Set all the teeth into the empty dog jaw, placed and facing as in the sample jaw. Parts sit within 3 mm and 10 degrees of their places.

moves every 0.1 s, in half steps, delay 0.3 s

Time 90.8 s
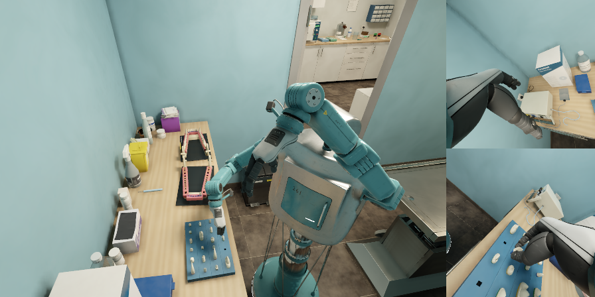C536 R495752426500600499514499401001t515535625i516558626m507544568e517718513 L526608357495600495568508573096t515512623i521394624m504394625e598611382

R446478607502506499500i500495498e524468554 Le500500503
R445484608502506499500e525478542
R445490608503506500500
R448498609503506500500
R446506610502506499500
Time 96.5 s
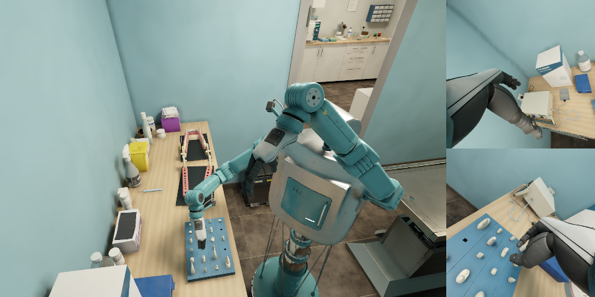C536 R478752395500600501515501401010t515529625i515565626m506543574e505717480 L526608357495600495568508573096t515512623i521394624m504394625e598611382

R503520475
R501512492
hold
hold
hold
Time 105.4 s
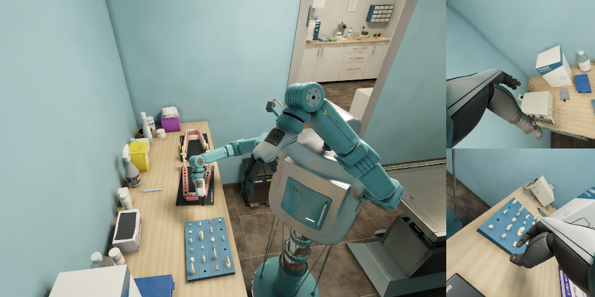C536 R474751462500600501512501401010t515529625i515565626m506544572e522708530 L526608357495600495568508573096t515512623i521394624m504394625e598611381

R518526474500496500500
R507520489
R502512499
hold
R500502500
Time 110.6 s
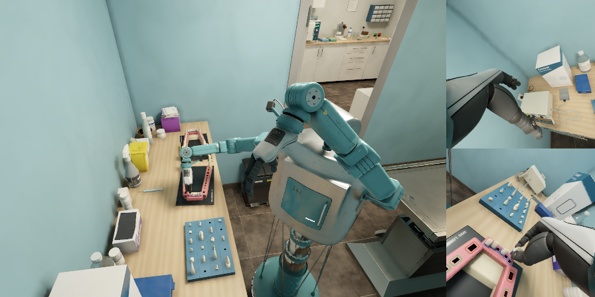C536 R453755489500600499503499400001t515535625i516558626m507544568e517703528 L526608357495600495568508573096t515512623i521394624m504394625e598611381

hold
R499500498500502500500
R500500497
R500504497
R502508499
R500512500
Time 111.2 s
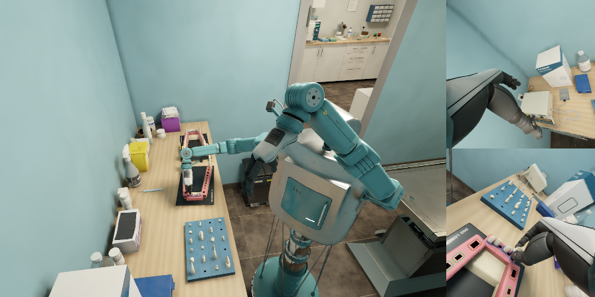C536 R452757489500600500502500400001t515535625i516558626m507544568e517704528 L526608357495600495568508573096t515512623i521394624m504394625e598611381

R500512500
R500512500
R500512500
R500512500
R500512500
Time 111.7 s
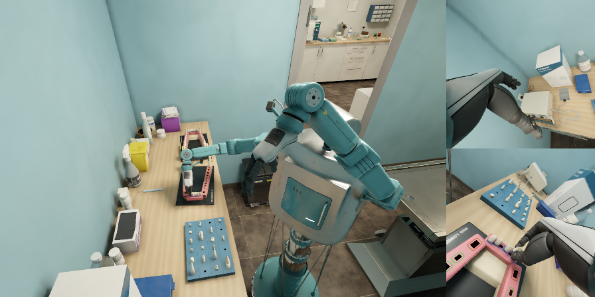C536 R453759489500600500502500400001t515535625i516558626m507544568e517705527 L526608357495600495568508573096t515512623i521394624m504394625e598611381

R500512500
R500512500
R500508500
R500504500
hold
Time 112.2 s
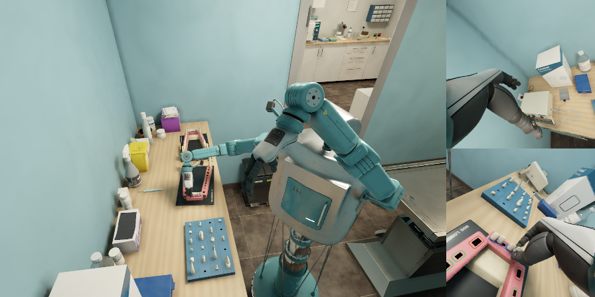C536 R453762489500600500502500400001t515535625i516558626m507544568e517706526 L526608357495600495568508573096t515512623i521394624m504394625e598611381

hold
Rt501504499i500496499
R500498500t500501500i500499500
Rt500499500i500501500
R498496501t500499500i500501500
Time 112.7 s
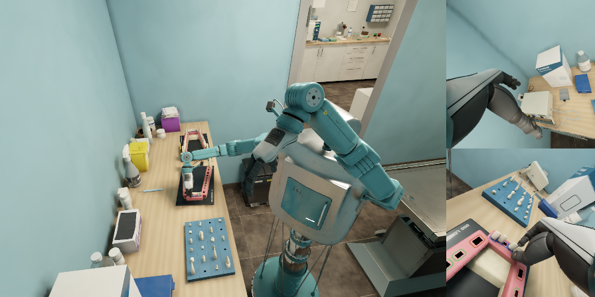C536 R453763489500600500502500400001t515535625i516558626m507544568e517706526 L526608357495600495568508573096t515512623i521394624m504394625e598611381

R500490500t500498500i500502500
R500478500t500498500i500503500
R502456499t500495500i499506500m500500501
R501438492i499506499m500500502
R506440455500498500500i499504499m500500505
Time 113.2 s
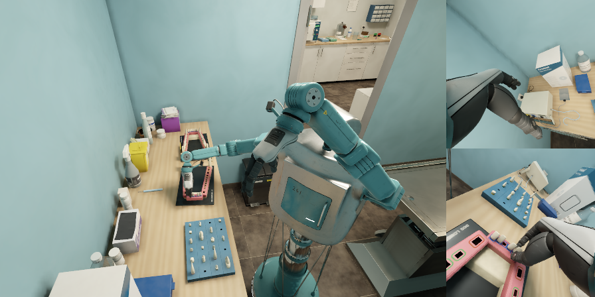C536 R453761489500600500502500400004t515533625i516559626m507544568e517705527 L526608357495600495568508573096t515512623i521394624m504394625e598611381

R511452416499494498500t500499499i500501499m500500505
R512470392499494498500m500499503
R512486385500494500500m500500502
R512496382500494500500
R515502382497494500500
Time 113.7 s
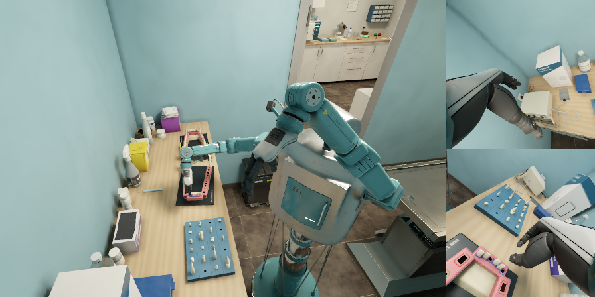C536 R454748477500600500504500400011t515529624i515565625m507544573e514703526 L526608357495600495568508573096t515512623i521394624m504394625e598611381

R514506383497494500500
R512510382498494501500
R512512382498494501500
R515516382498494501500
R514522383500494500500
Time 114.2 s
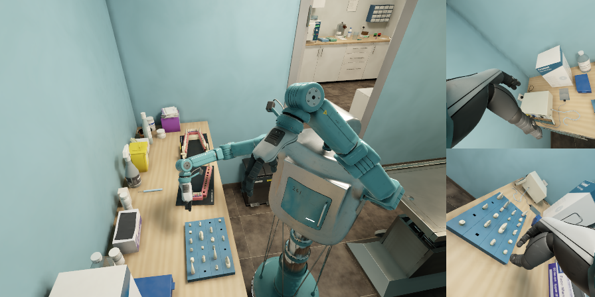C536 R458748446501600500510500401010t515529624i515565625m507544574e506707512 L526608357495600495568508573096t515512623i521394624m504394625e598611381

R513526389500494500500
R511528406498494501500
R508528428
R504526456
R503522480
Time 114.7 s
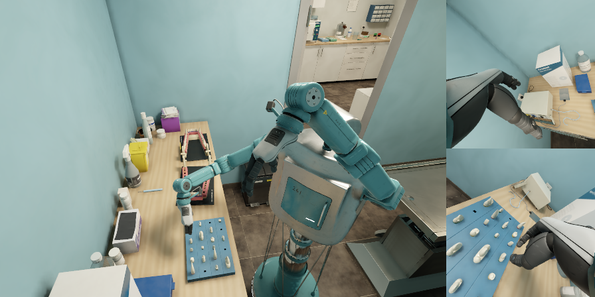C536 R461753415500600501516500401010t515529624i515565625m507544574e502712489 L526608357495600495568508573096t515512623i521394624m504394625e598611381

R501514494
hold
R500500500
hold
R500502500
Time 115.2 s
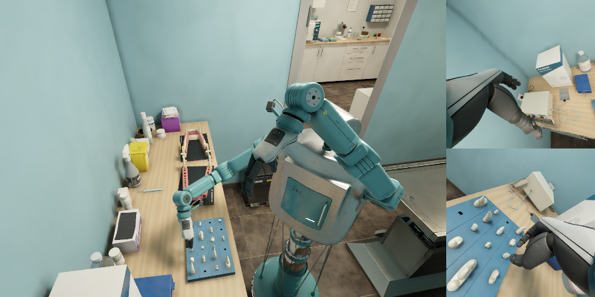C536 R462758407500600500517500401010t515529624i515565625m507544574e502714483 L526608357495600495568508573096t515512623i521394624m504394625e598611381

R500518500500498500500
R502536499
R502548499
R500550500
R501540502
R500526500500500500500
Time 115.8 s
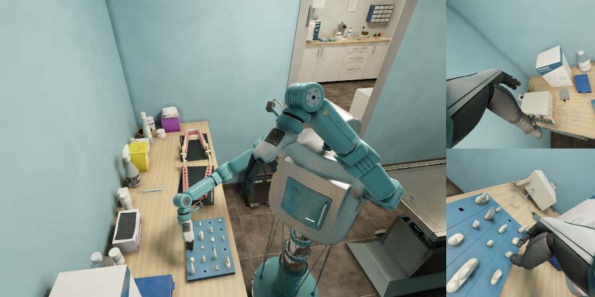C536 R462765407500600500517500402010t515529624i515565625m507544574e504715482 L526608357495600495568508573096t515512623i521394624m504394625e598611381

R500514500
R500508500
hold
hold
Rt500501500i500498500
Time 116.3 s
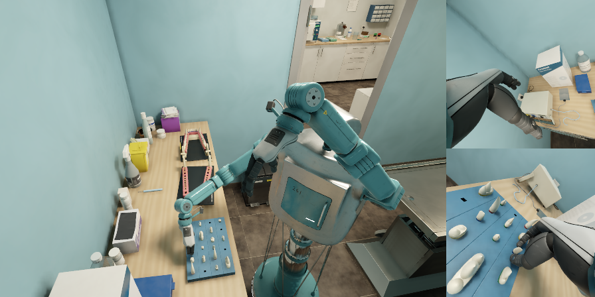C536 R462771407500600500518500402010t515529624i515565625m507544574e505717480 L526608357495600495568508573096t515512623i521394624m504394625e598611381

Rt500503500i500496500
hold
Rt499503500i500496500
Rt500503500i501496500
Ri501496500
Rt500503500i500495500
Rt500503500i500495500
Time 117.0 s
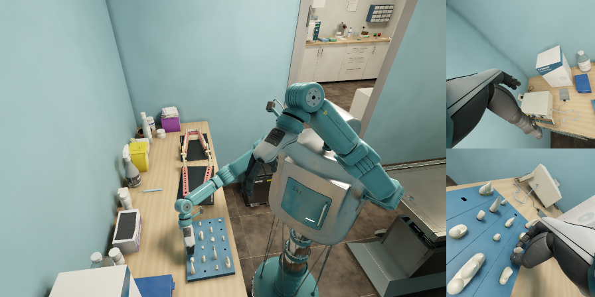C536 R462771407500600500518500402005t515532624i516560625m507544574e505717480 L526608357495600495568508573096t515512623i521394624m504394625e598611381

Rt500499500i500499499
Rt501503499i501496498m500500499
Rm500500497
Rt500505499
Ri500496499m500500497
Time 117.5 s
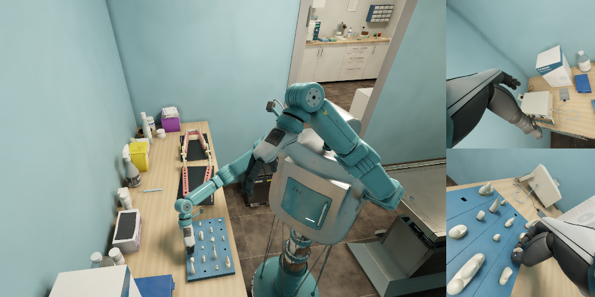C536 R462771407500600500518500402002t515533624i516557626m507544574e505717480 L526608357495600495568508573096t515512623i521394624m504394625e598611381

Rm500500497
Rm500500497
hold
R499496498
R500488500
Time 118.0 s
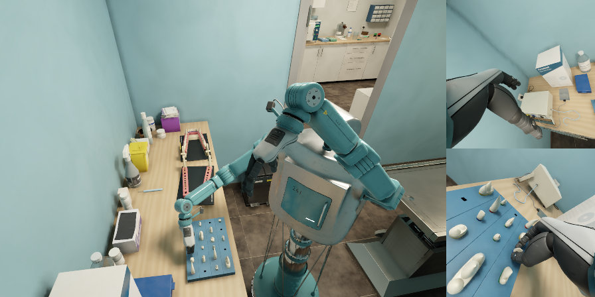C536 R462771407500600500517500402001t515534624i516557625m507544570e505717480 L526608357495600495568508573096t515512623i521394624m504394625e598611381

R498466501
R499444508
R494428538500502500500
R489426571
R484434601500504497500
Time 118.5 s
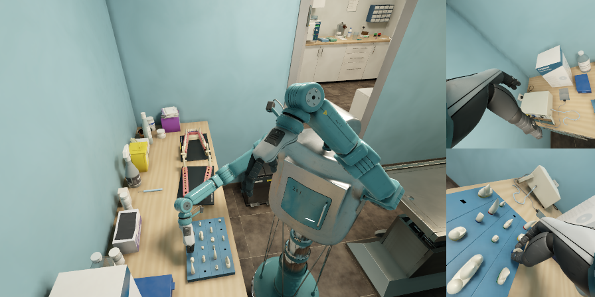C536 R462766407500600500518500402001t515534624i516557625m507544568e504715482 L526608357495600495568507573096t515512623i521394624m504394625e598611381

R481444616500506497500
R481456623500506500500
R481464626500506500500
R479474627502506499500
R479480627502506499500
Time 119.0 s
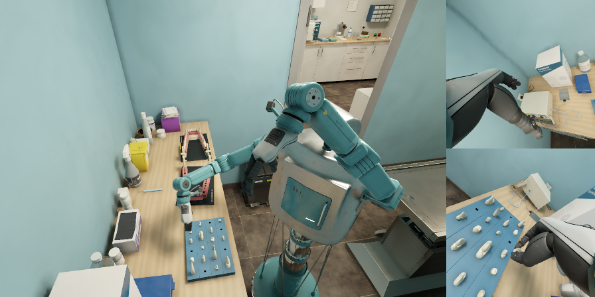C536 R458749430500600500514500401001t515534624i516557625m507544568e503708505 L526608357495600495568507573096t515512623i521394624m504394625e598611381

R479490627500506500500
R479498630500506500500
R481512629502506499500
R480528621502506499500
R483544596502506499500
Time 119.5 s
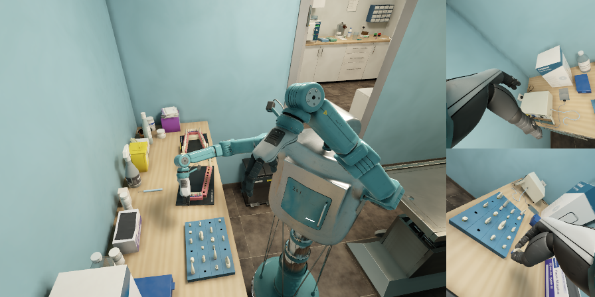C536 R453744464500600499508499400001t515534624i516557625m507544568e510700524 L526608357495600495568507573096t515512623i521394624m504394625e598611381

R490554566
R496550534503502500500
R499534511
R498516501
R500506500
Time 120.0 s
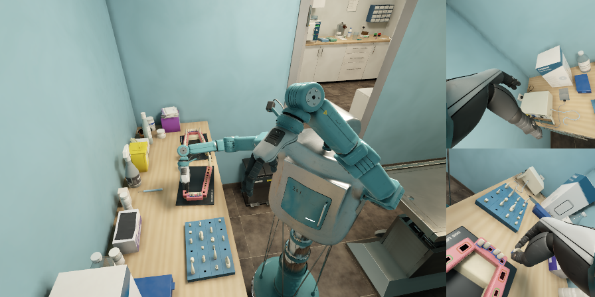C536 R449753489501600499503499400001t515534624i516557625m507544568e513701527 L526608357495600495568508573096t515512623i521394624m504394625e598611381

hold
hold
hold
R502502499504502499500
R502502499507502499500
R502502499506502501500
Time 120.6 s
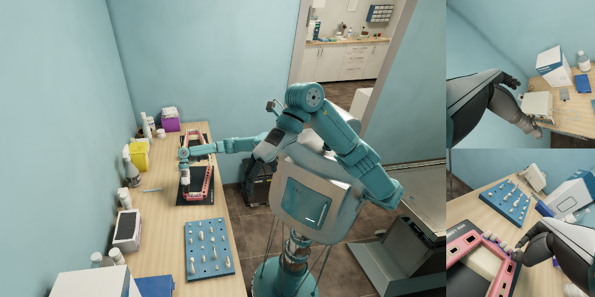C536 R449756490500600500503500400001t515534624i516557625m507544568e513702526 L526608357495600495568508573096t515512623i521394624m504394625e598611381

R499502498
R500506500
R500510500
R500512500
R500512500
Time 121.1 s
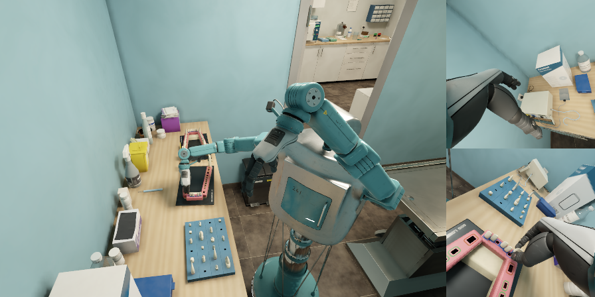C536 R449757490500600504502504400001t515534624i516557625m507544568e513701527 L526608357495600495568508573096t515512623i521394624m504394625e598611381

R500512500
R500512500
R500512500
R500512500
R500510500
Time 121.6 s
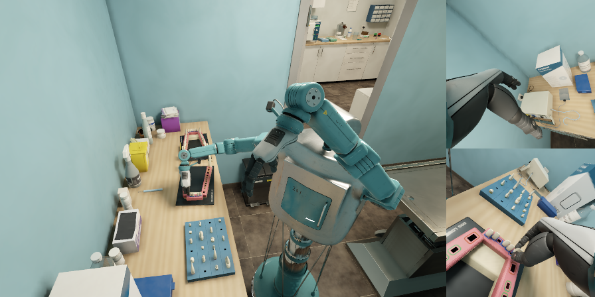C536 R449760490500600504502504400001t515534624i516557625m507544568e513703526 L526608357495600495568508573096t515512623i521394624m504394625e598611381

R500510500
R500508500
hold
hold
R500500500i501497499
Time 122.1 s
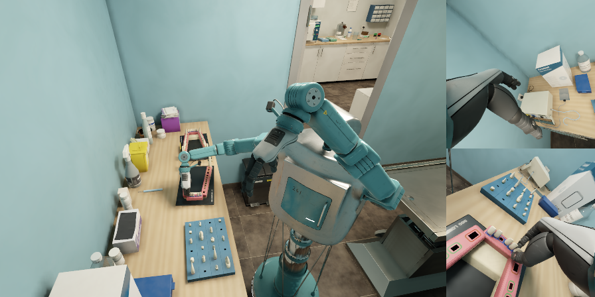C536 R449763490500600504502504400001t515534624i516557625m507544568e513704525 L526608357495600495568508573096t515512623i521394624m504394625e598611381

R500498500t500501500i500499500
Rt500499500i500501500
R500498500t500499500
R500490500t500498500i500502500
R502480499t500497500i499503500
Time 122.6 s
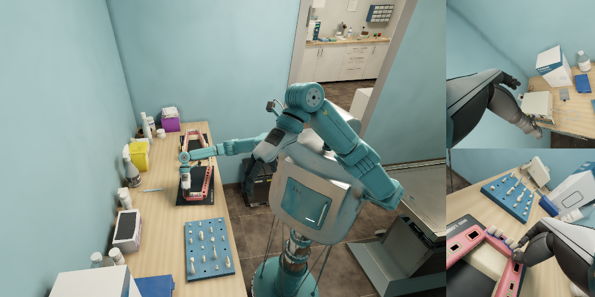C536 R449763490500600504502504400002t515533624i516557625m507544568e513704525 L526608357495600495568508573096t515512623i521394624m504394625e598611381

R508464491501508502500t500496500i499504500
R519454483501518504500t500499500m500500502
R542456465501534507500t501498500i500505500
R561466451501548512500i500505500m499501503
R572476442501558514500m499500502
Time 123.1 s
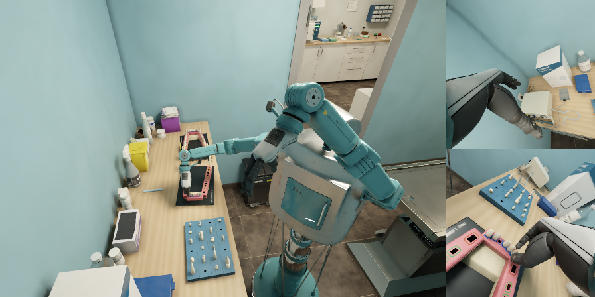C536 R450759489500600504500504400007t515530624i516560625m507544568e515703527 L526608357495600495568507573096t515512623i521394624m504394625e598611381

R575484437502562516500t500499500m500500502e588542516
R575490434504564515500m500500502e574550494
R576496431507564515500m500500502e558558473
R573502431508564514500e541566451
R571506432510564513500m500500501e527574426
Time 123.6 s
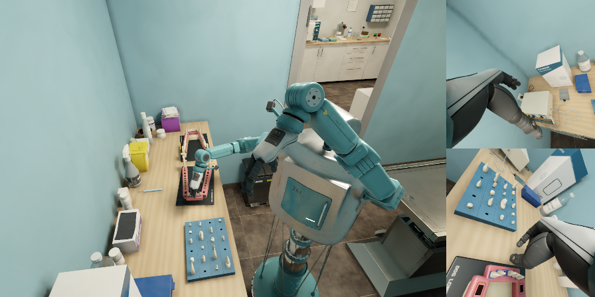C536 R467750475491599510452504413011t515528624i516566625m506544572e539712535 L526608357495600495568507573096t515512623i521394624m504394625e598611382

R570512433511566511500
R570516436513566510500m500500501
R560520444512556509500
R547526456511544507500
R529526472508528504500
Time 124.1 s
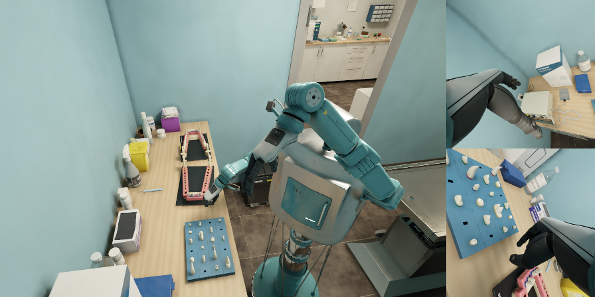C536 R487752458490596525411502455012t515528624i516566625m506544574e546731515 L526608357495600495568507573096t515512623i521394624m504394625e598611381

R516522488506514501500
R505514496
hold
R500502500
hold
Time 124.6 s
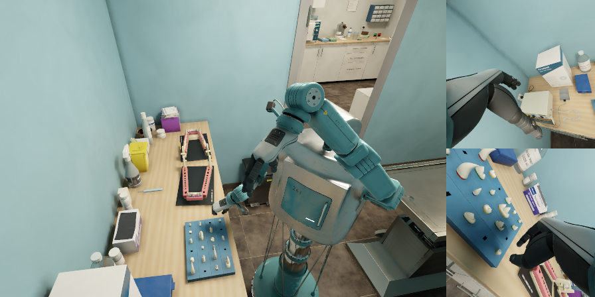C536 R496758450494594534401500483012t515528624i516566625m506544574e550737501 L526608357495600495568508573096t515512623i521394624m504394625e598611381

hold
R500514500
R500534500
R500548500
R500552500498500501500
R501542502
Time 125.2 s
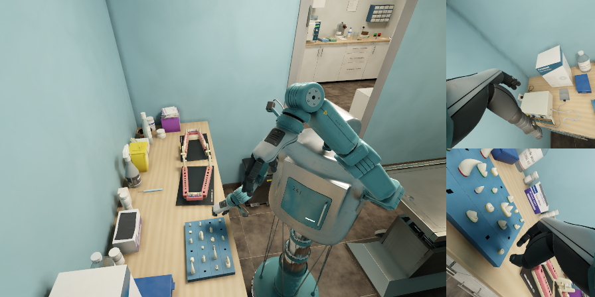C536 R496760450494594534402501483012t515528624i516566625m506544574e550737501 L526608357495600495568508573096t515512623i521394624m504394625e598611381

R500528500
R500516500
R500510500
hold
hold
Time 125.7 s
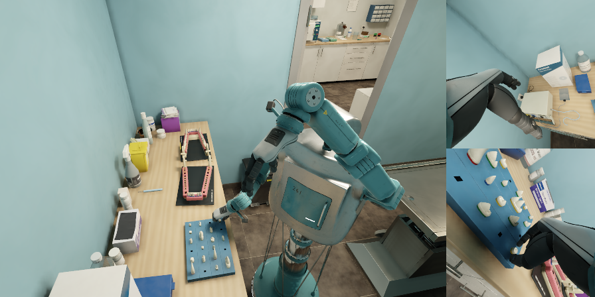C536 R496771450494594533402500483012t515528624i516566625m506544574e554737504 L526608357495600495568508573096t515512623i521394624m504394625e598611381

Rt500504500i500496500
hold
Rt500505500i500495500
Rt500504500i500495500
Rt500504500i500495500
Rt500504500i501494500
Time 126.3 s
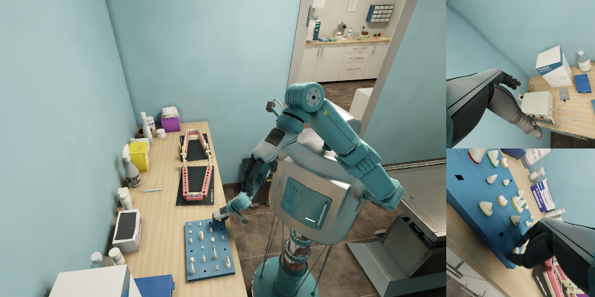C536 R496771450494594533402500483008t515531624i515564626m506544574e554737504 L526608357495600495568508573096t515512623i521394624m504394625e598611381

Rt500504500i501493500
Rt500502499i501495498
Rt501504498i501494497m500500497
hold
Ri501496499m500500497
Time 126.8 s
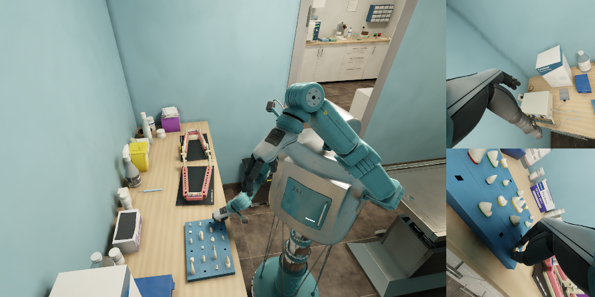C536 R496771450494594533402499483003t515534625i515560627m506544574e554737504 L526608357495600495568508573096t515512623i521394624m504394625e598611381

Rm500500497
hold
Rm500500497
hold
hold
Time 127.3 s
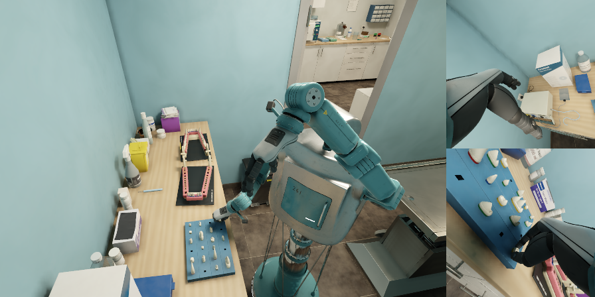C536 R496771450494594533402500483003t515534624i516559625m506544571e554737504 L526608357495600495568508573096t515512623i521394624m504394625e598611381

R500498500
R500486500
R500462500i500497499m500500499e485500497
R496440508500502500500e478500497
R487424525e474496502
R475426550500504500500e475488520
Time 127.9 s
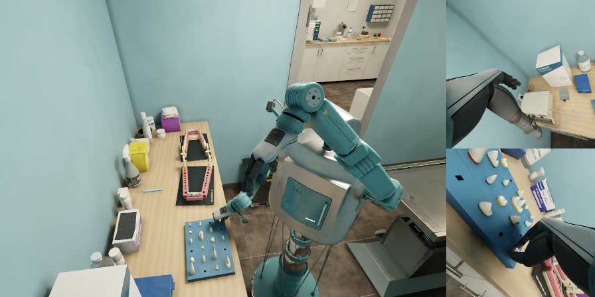C536 R496769450494594533402500483003t515534624i516559626m506544568e553737504 L526608357495600495568507573096t515512623i521394624m504394625e598611381

R463446579502506499500
R457468604502508499500
R457482614500510500500
R458486616501510502500
R462490618501510502500
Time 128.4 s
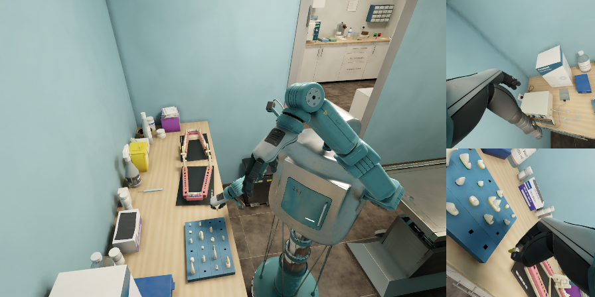C536 R490753463496594533401500486003t515534624i516559626m506544567e549733512 L526608356495600495568508573096t515512623i521394624m504394625e598611381

R466494620501510502500i500496499
R472496620501510502500
R475498621500510500500i501496499
R480500621500508500500e536464540
R483502622501508502500e535464536
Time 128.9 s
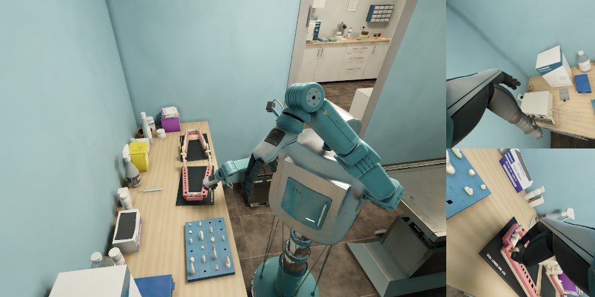C536 R480750494499594534400500495003t515534624i516559626m506544567e558724528 L526608356495600495568507573096t515512623i521394624m504394625e598611381

R489506623503510500500e535468529
R493508622503510500500
R496512622501510502500
R501516616501508502500
R503520596500506500500
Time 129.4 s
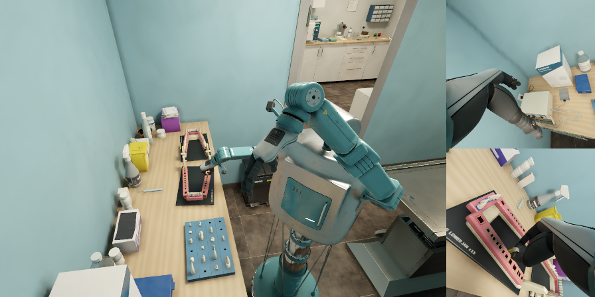C536 R476751527502594534400501503003t515534624i516559626m506544567e567715537 L526608357495600495568508573096t515512623i521394624m504394625e598611381

R504522570500506500500
R502522542
R502516519
R501508504
hold
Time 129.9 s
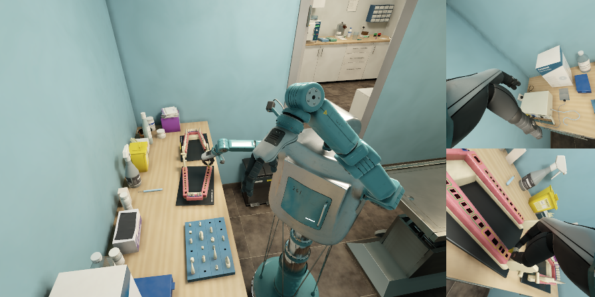C536 R476756552504594534401501510003t515534624i516559626m506544567e570711539 L526608357495600495568507573096t515512623i521394624m504394625e598611381

R500500500m500500501
hold
R500502500
R500504500
R500508500501498502500
R500510500
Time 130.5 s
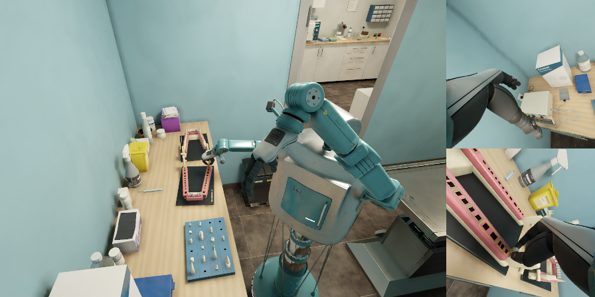C536 R476758553504594534401500510003t515534624i516559626m506544568e570712539 L526608357495600495568508573096t515512623i521394624m504394625e598611381

R500512500
R500512500
R500512500
R500512500
R500512500
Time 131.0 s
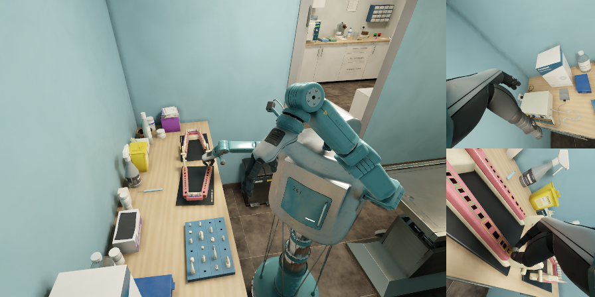C536 R476760553503594534400500509003t515534624i516559626m506544568e571713538 L526608357495600495568508573096t515512623i521394624m504394625e598611381

R500510500
R500508500
hold
hold
Rt501503500i500497499
